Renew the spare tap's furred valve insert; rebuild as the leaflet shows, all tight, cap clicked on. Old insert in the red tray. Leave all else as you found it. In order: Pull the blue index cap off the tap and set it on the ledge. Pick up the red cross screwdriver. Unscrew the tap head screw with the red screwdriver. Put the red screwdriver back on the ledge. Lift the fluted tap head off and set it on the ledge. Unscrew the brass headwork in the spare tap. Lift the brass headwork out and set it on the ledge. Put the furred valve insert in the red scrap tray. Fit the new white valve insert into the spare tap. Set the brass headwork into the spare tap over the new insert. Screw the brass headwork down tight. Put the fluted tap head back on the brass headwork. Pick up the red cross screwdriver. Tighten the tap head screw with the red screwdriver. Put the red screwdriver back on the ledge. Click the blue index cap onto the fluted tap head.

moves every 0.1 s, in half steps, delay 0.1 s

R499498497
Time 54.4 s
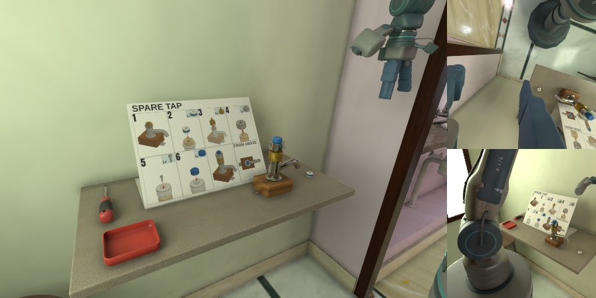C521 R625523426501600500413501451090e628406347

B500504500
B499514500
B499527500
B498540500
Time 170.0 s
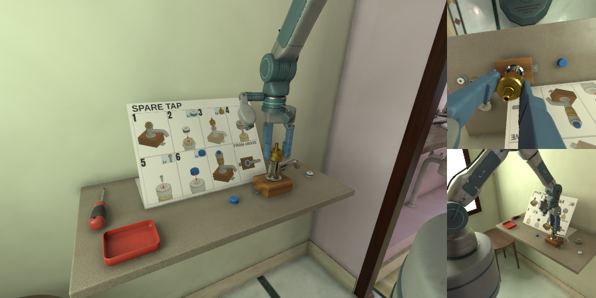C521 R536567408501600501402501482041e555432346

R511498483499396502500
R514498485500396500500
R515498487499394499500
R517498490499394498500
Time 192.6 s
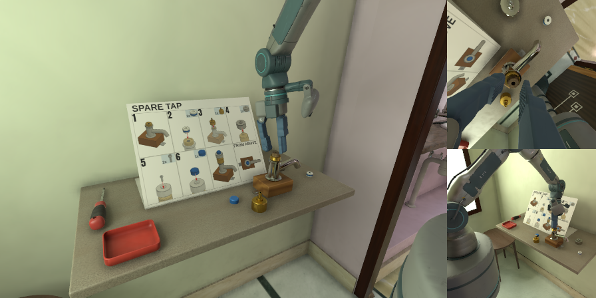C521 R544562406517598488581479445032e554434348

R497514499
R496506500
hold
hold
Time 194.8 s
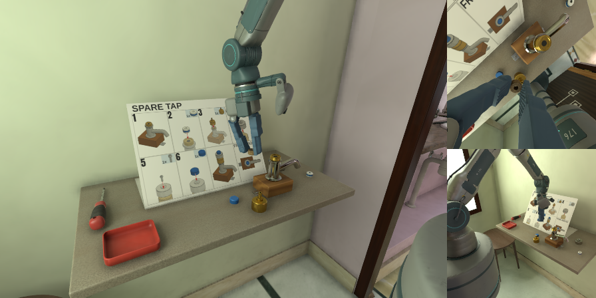C521 R520557390520598490586478454020e541429337

R394516422498484501500
R395520421498486501500
R395522423499486502500
R396526423499486502500
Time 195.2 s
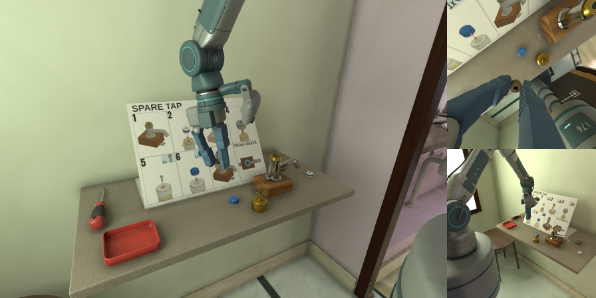C521 R498561374521597492590478464020e528430329

R396530422499484502500
R399534424498484502500
R401538427500486502500
R406546429500488502500
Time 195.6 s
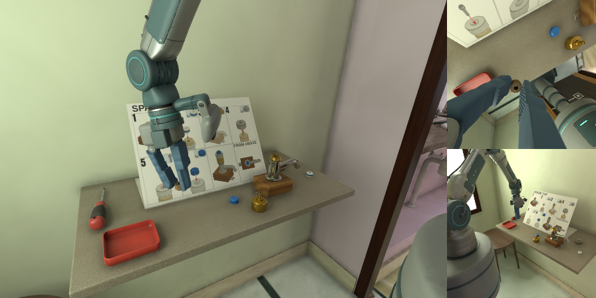C521 R476567358521598494594478474020e514436322

R415552434498488502500
R439550454498492502500
R466542475500496504500
R487524491500498504500
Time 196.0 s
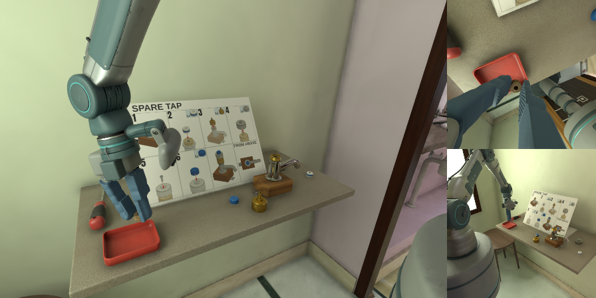C521 R459578345522597496596477482020e502447316

hold
hold
hold
hold
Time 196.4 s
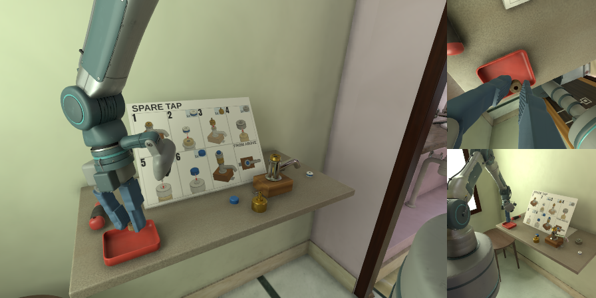C521 R457581344521598496596479483020e500449315

hold
R504496500
R506496502
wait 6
R502518500
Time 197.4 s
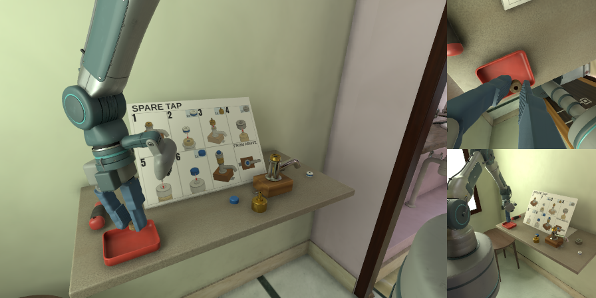C521 R457581345521598496596479483020e500449316

R502540500
R502550502
R502542502
R504530500
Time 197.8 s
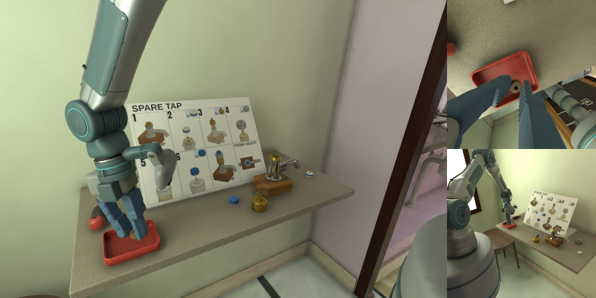C521 R457588345521598496596478483020e498454317

R504518498
hold
R502502498
hold
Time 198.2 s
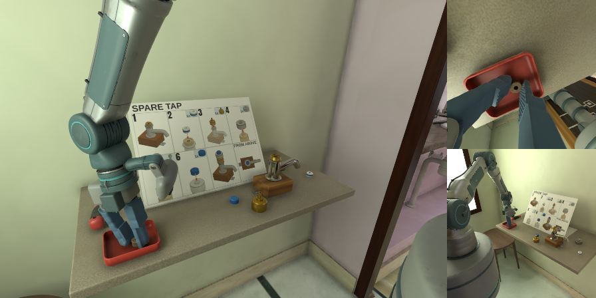C521 R457592345521598496596479483020e497457318

hold
R502502498500500500510
R502502498500500500506
hold
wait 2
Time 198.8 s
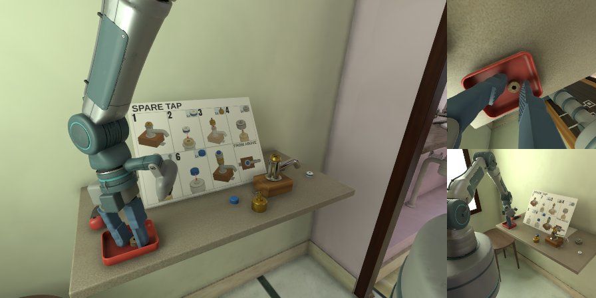C521 R457592345521598496596479483029e497457317

hold
hold
R504500500
hold
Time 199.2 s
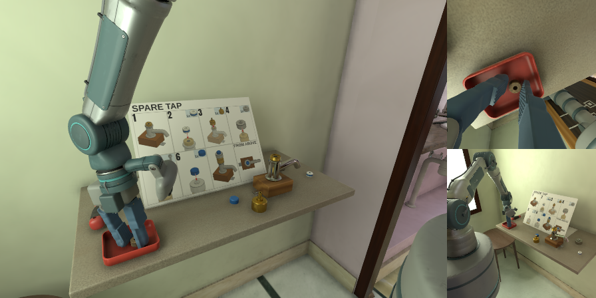C521 R457592345521598496596479483026e497457317

hold
R506486500
R510470499500500500504
R518446507500502500500
R529430516500504500500
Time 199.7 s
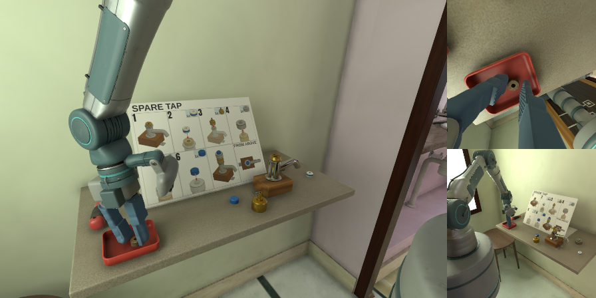C521 R458589345521598496596479483026e498455317

R553424534500508500500
R576428550500512500500
R590432561498514498500
R595438565498516498500
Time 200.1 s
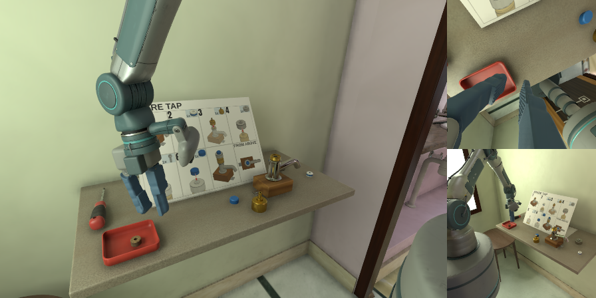C521 R470574353520598495595480477030e507443320

R597444564500516498500
R599448565502516498500
R600450565502516498500
R600454566500516498500
